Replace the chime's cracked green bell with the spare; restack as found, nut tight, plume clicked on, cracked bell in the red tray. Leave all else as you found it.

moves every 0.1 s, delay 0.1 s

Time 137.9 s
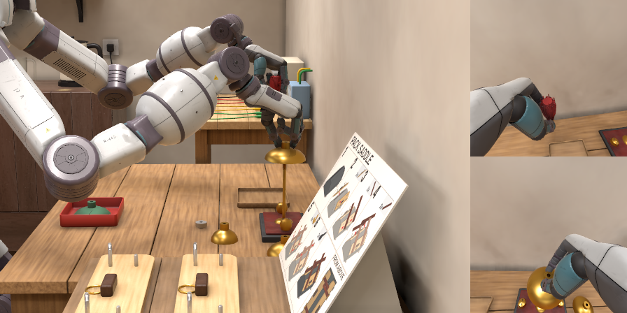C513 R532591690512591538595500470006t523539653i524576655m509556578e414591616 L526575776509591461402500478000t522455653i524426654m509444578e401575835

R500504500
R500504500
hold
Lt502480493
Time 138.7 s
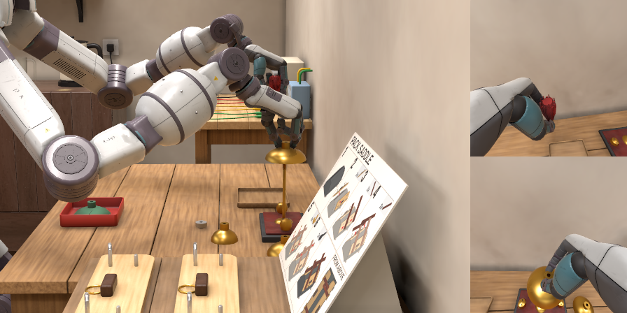C513 R532591690512591539595500470006t522539653i524576655m509556578e414591616 L526575776509591461402500478000t521455652i524426654m509444578e401575835

R499499501
R498499500
R497499500
R497499501
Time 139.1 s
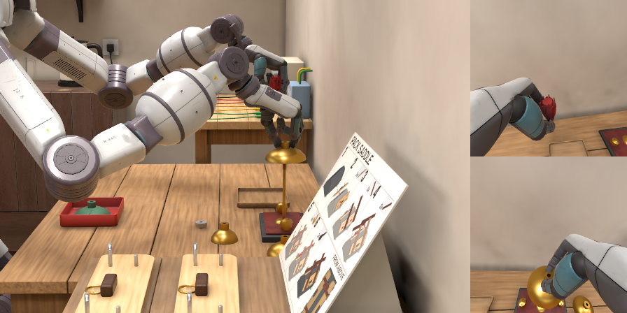C513 R531591690512592538595500470006t522539653i524576655m509556578e414591616 L526575776509591461402500478000t521455652i524426654m509444578e401575835

R498500501
R499501500
R500503500
R501504500
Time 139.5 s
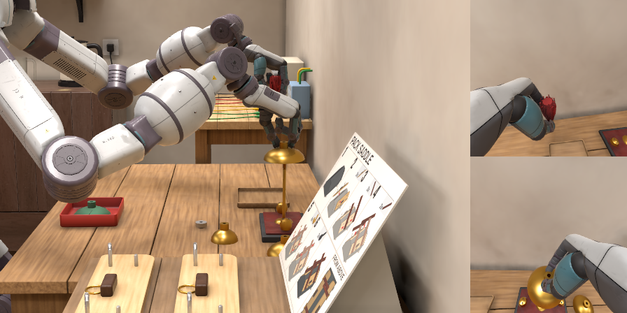C513 R531591691513591538595499470006t521539653i524576654m509556578e413592616 L526575776509591461402500478000t521455652i524426654m509444578e401575835

R501504500
R500504500
hold
hold
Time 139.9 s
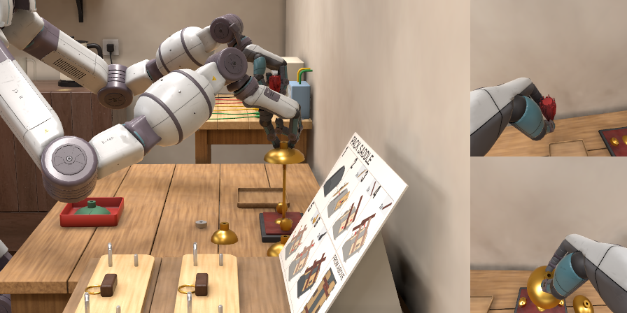C513 R531591690513591539595499470006t522539653i524575654m509556578e413592616 L526575776509591461402500478000t521455652i524426654m509444578e401575835

R501500500
R501497500
R502493500
R502491500
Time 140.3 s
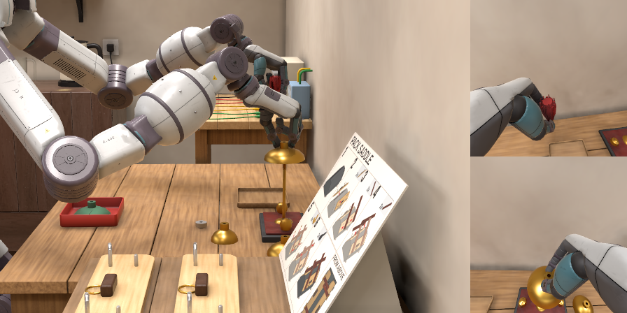C513 R531590690512592538595500470006t521539653i524575654m509556578e414591616 L526576776509591461402500478000t521455652i524426654m509444578e401575835

R501493500
R499497500
hold
hold
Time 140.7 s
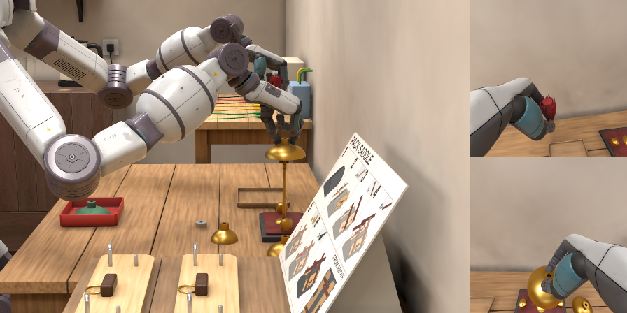C513 R531588690512592538595500470006t521539653i524575654m509556578e415591616 L526575776509591461402500478000t521455652i524426654m509444578e401575835

hold
R500501501
R499503502
R498506502e498501498
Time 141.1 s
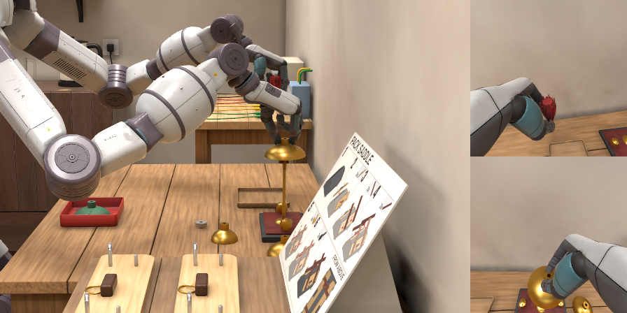C513 R531589691512592538595500470006t521539653i524575654m509556578e414591616 L526575776509591461402500478000t521455652i524426654m509444578e401575835

R499507501e497501497 Lt504480492
R500506499
R500505499
hold
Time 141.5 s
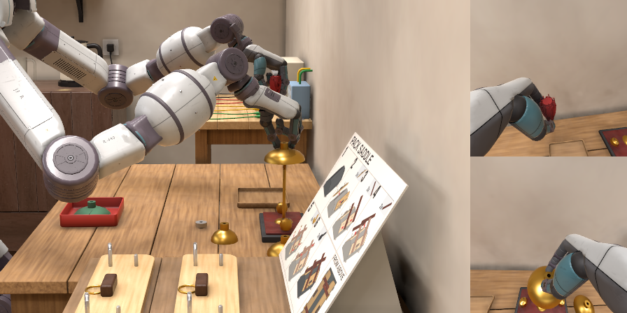C513 R531592691512591538595500470006t521539653i524575654m509556578e413592616 L526575776509591461402500478000t522455652i524426654m509444578e401575835

Rt502509498i501492498
hold
R500500500
R500501500
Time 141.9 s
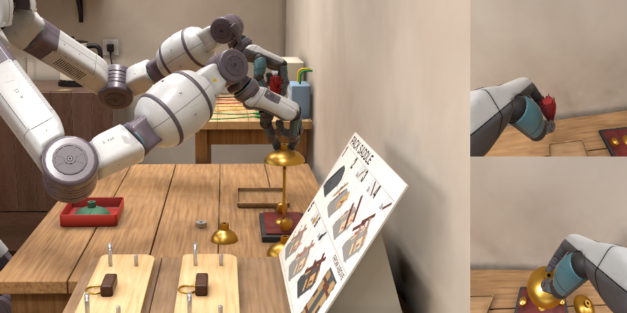C513 R531592691512591538595500470006t522539653i524576655m509556578e413592616 L526575776509591461402500478000t522455652i524426654m509444578e401575835

R499507500
R499515500
R500522500
R500525500
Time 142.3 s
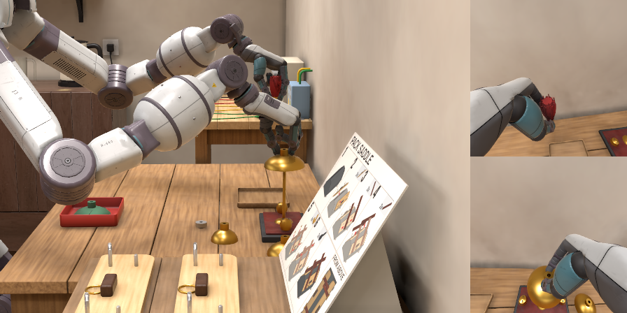C513 R531597691512592538595500470006t522540653i524576655m509556578e412593616 L526575776509591461402500478000t522455652i524426654m509444578e401575835

R499527500
R499528500
R499527500
R499527500
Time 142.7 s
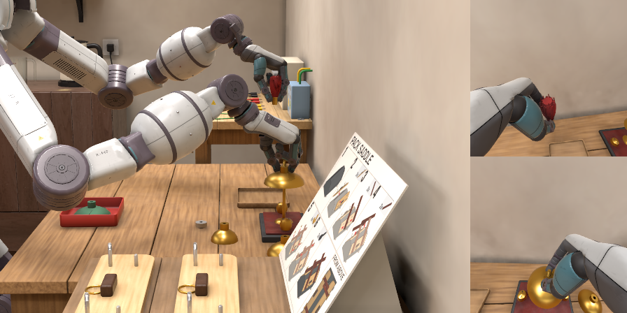C513 R531608691512592538595500470006t523540653i524576655m509556578e408596617 L526575776509591461402500478000t522455652i524426654m509444578e401575835

R499527500e492506499
R499527500
R499527500
R499526500501500500500
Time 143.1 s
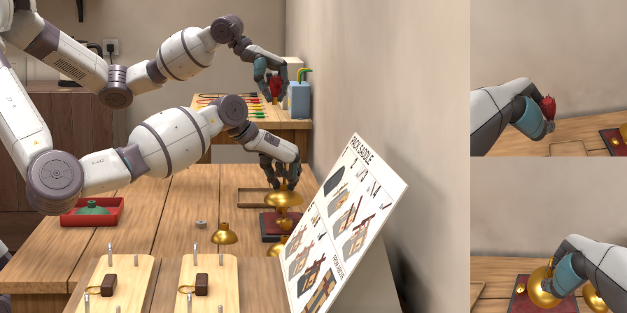C513 R531620691512592538595500470006t523540653i524577655m509556578e404599617 L526576776509591461402500478000t522455652i524426654m509444578e401575835

R499523500
R499518500
R499513500t500507498
R499510500t500505498i501493498
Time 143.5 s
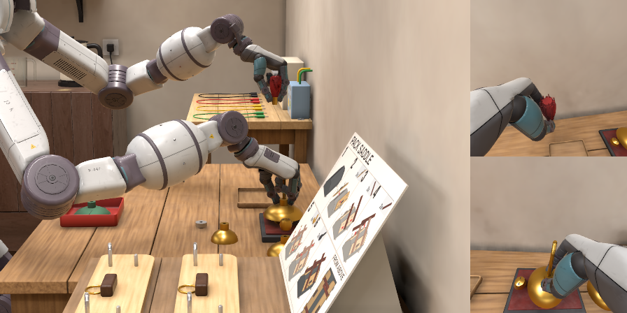C513 R531629691512591539595500470006t523540653i524577655m509556578e401602618 L526575776509591461402500478000t522455652i524426654m509444578e401575835

Rt500502499i500498499
Rt500499500i500501500
R500500500
R500500500t500499500
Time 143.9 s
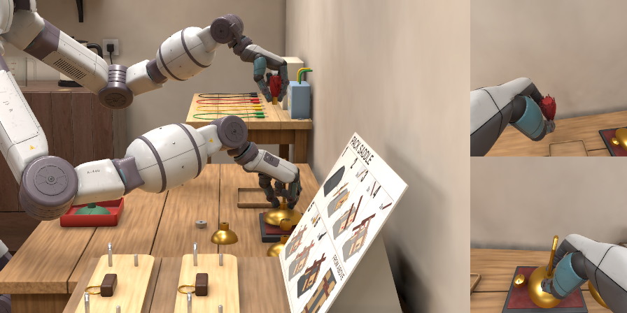C513 R531631691512591539595500470007t522539653i523578655m509556578e401603618 L526575776509591461402500478000t522455652i524426654m509444578e401575835

Rt500499500i500501500
Rt500497500i499503500
Rt500493500i499506499m500498503
Rm500498509
Rt499496500m500498509
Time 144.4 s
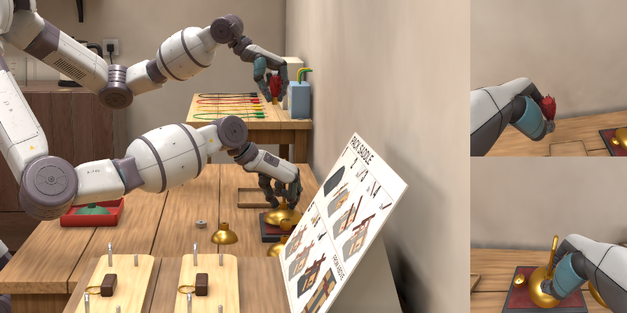C513 R531631691512591539595500470012t522536653i523581655m509556579e401603619 L526575776509591461402500478000t522455652i524426654m509444578e401575835

Ri500501500m500499509
Rm500500503
Rm500500503
Rm499500503
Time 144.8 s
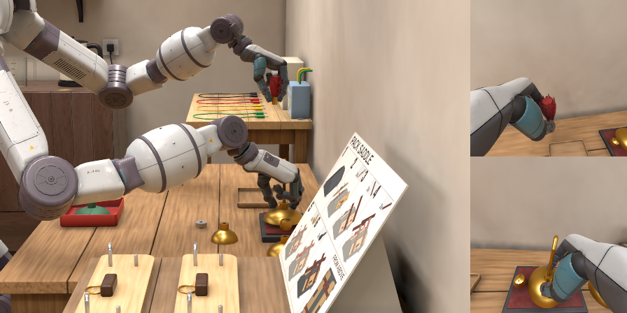C513 R531631691512591539595500470017t522532653i523585654m509553590e401603618 L526575776509591461402500478000t522455652i524426654m509444578e401575835

hold
R500499499m500501502
R498496494m500501501
R496493486
R493489477
